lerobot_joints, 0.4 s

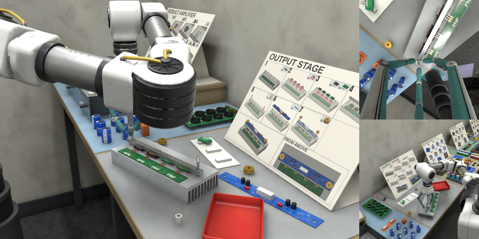R joints 76 63 -60 132 -90 105 61, 360 -208 872, 0 0 -100, -100 -9 0, 25, tips 0 -19 199, 17 10 199, -16 9 200. Torso joints 248. Base. Camera -59 -1003 1246, 55 75 -36, 80 -59 0
{"j1.pos": 76.3, "j2.pos": 62.9, "j3.pos": -60.4, "j4.pos": 131.7, "j5.pos": -90.2, "j6.pos": 104.5, "j7.pos": 60.9, "grip.pos": 14, "thumb_x.pos": 0.0, "thumb_y.pos": -19.0, "thumb_z.pos": 199.2, "index_x.pos": 16.6, "index_y.pos": 9.6, "index_z.pos": 199.5, "middle_x.pos": -16.3, "middle_y.pos": 9.3, "middle_z.pos": 199.8, "t1.pos": 248.5, "forward.pos": 0.0, "left.pos": 0.0, "turn_left.pos": 0.0}

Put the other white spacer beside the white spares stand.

{"j1.pos": 74.9, "j2.pos": 63.4, "j3.pos": -61.0, "j4.pos": 131.9, "j5.pos": -91.9, "j6.pos": 103.3, "j7.pos": 60.3, "grip.pos": 14, "thumb_x.pos": 0.0, "thumb_y.pos": -18.8, "thumb_z.pos": 199.2, "index_x.pos": 16.6, "index_y.pos": 9.7, "index_z.pos": 199.4, "middle_x.pos": -16.5, "middle_y.pos": 9.2, "middle_z.pos": 199.7, "t1.pos": 248.5, "forward.pos": 0.0, "left.pos": -0.1, "turn_left.pos": 0.0}
